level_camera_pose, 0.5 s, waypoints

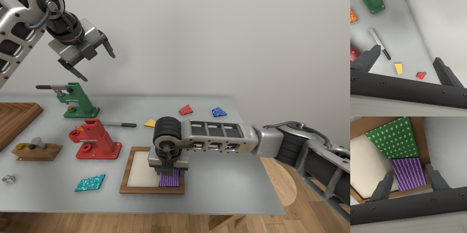R -16 452 191, 0 100 0, 99 0 -11, 67. L -256 194 435, -3 86 51, 65 -37 66, 110. Base. Head 3 45. Camera 483, 0 70 71, 100 0 0
R496613298500600500599500489067 L436549359497586551565463566110 B500500500 E500500

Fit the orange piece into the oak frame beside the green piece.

R496610298500600500599500489066 L433551358497586551564463567110
